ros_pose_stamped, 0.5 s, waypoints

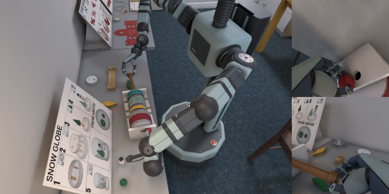R 449 -136 62, 12 70 -70, 98 -17 0, 22, tips 13 22 104, 18 58 106, 3 56 105, -10 51 102. L 490 254 70, -17 -99 1, 34 -4 94, 22, tips 13 -22 104, 20 -56 105, 5 -57 105, -8 -36 47. Base. Camera 653 647 839, -23 -59 -77, -93 36 0
right_pose: {position: {x: 0.4488, y: -0.1355, z: 0.0622}, orientation: {x: -0.707, y: -0.593, z: -0.294, w: 0.248}}
right_gripper: {position: 0.0223}
right_thumb: {thumb_x: 0.0131, thumb_y: 0.0218, thumb_z: 0.1040}
right_index: {index_x: 0.0176, index_y: 0.0576, index_z: 0.1056}
right_middle: {middle_x: 0.0034, middle_y: 0.0558, middle_z: 0.1048}
right_ring: {ring_x: -0.0104, ring_y: 0.0508, ring_z: 0.1022}
left_pose: {position: {x: 0.4897, y: 0.2539, z: 0.0703}, orientation: {x: 0.699, y: 0.062, z: -0.183, w: 0.688}}
left_gripper: {position: 0.0222}
left_thumb: {thumb_x: 0.0127, thumb_y: -0.0218, thumb_z: 0.1041}
left_index: {index_x: 0.0200, index_y: -0.0565, index_z: 0.1052}
left_middle: {middle_x: 0.0048, middle_y: -0.0567, middle_z: 0.1053}
left_ring: {ring_x: -0.0083, ring_y: -0.0359, ring_z: 0.0469}
base: {forward: 0.0000, left: 0.0000, turn_left: 0.000}

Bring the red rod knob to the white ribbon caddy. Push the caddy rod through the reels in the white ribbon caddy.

right_pose: {position: {x: 0.4484, y: -0.1293, z: 0.0678}, orientation: {x: -0.707, y: -0.594, z: -0.294, w: 0.248}}
right_gripper: {position: 0.0075}
right_thumb: {thumb_x: 0.0148, thumb_y: 0.0415, thumb_z: 0.0973}
right_index: {index_x: 0.0168, index_y: 0.0416, index_z: 0.1006}
right_middle: {middle_x: 0.0040, middle_y: 0.0502, middle_z: 0.1030}
right_ring: {ring_x: -0.0104, ring_y: 0.0511, ring_z: 0.1022}
left_pose: {position: {x: 0.4898, y: 0.2540, z: 0.0702}, orientation: {x: 0.699, y: 0.062, z: -0.183, w: 0.689}}
left_gripper: {position: 0.0073}
left_thumb: {thumb_x: 0.0135, thumb_y: -0.0352, thumb_z: 0.1006}
left_index: {index_x: 0.0190, index_y: -0.0495, index_z: 0.1034}
left_middle: {middle_x: 0.0049, middle_y: -0.0508, middle_z: 0.1031}
left_ring: {ring_x: -0.0083, ring_y: -0.0360, ring_z: 0.0469}
